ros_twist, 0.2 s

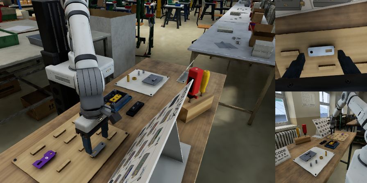R 537 -429 44, 0 0 -100, -1 -100 0, 69. Base. Camera 843 -729 490, -40 75 -52, 87 48 2

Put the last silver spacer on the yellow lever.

twist: {linear: {x: 0.001, y: -0.001, z: -0.060}, angular: {x: 0.01, y: -0.06, z: 0.00}}
gripper: {position: 0.069}
cmd_vel: {linear: {x: 0.000, y: 0.000}, angular: {z: 0.00}}
